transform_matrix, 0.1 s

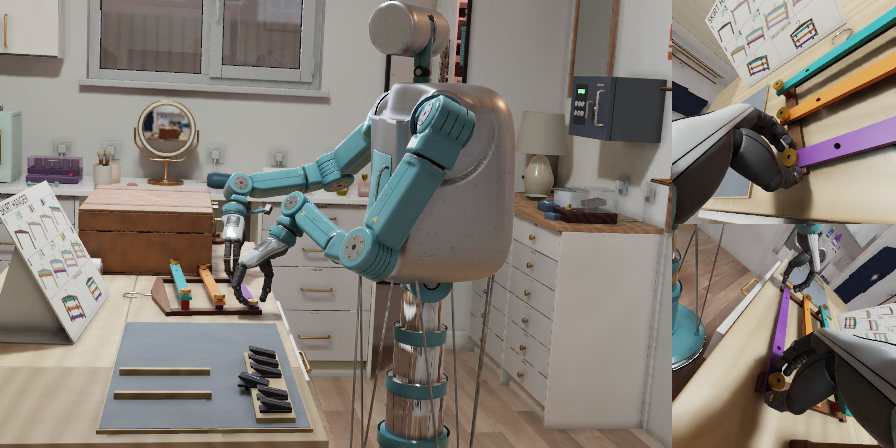R 424 -299 36, 0 0 -100, 23 97 0, 34, tips 15 22 124, 24 71 125, 6 71 125. L 397 19 37, 0 0 -100, -90 -45 0, 34, tips 15 -23 124, 24 -72 125, 6 -72 125. Base. Camera 559 2048 530, -16 -97 -15, -99 16 5
right matrix: -0.974 0.227 0.001 0.424 0.227 0.974 0.001 -0.299 0.000 0.001 -1.000 0.036; gripper: 0.034; thumb: 0.015 0.022 0.124; index: 0.024 0.071 0.125; middle: 0.006 0.071 0.125
left matrix: 0.445 -0.895 0.003 0.397 -0.895 -0.445 0.000 0.019 0.001 -0.002 -1.000 0.037; gripper: 0.034; thumb: 0.015 -0.023 0.124; index: 0.024 -0.072 0.125; middle: 0.006 -0.072 0.125
base: 0.000 0.000 0.000

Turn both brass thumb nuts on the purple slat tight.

right matrix: -0.998 0.055 0.000 0.424 0.055 0.998 0.001 -0.298 0.000 0.001 -1.000 0.036; gripper: 0.035
left matrix: 0.461 -0.887 0.003 0.397 -0.887 -0.461 0.000 0.019 0.001 -0.002 -1.000 0.037; gripper: 0.035; thumb: 0.015 -0.022 0.124
